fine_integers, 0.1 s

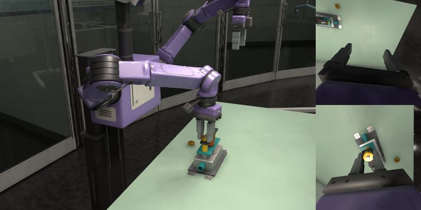R 475 -157 131, 0 0 -100, -98 21 0, 29. L 475 243 393, 0 0 -100, 0 100 0, 94. Base. Camera 793 -1079 609, -45 82 -35, 88 47 -3
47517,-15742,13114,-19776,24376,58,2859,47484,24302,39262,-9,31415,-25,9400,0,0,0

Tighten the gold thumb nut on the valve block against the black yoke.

47463,-15922,13105,-19671,24484,29,1907,47497,24169,39288,-6,31414,-8,9400,0,1,0
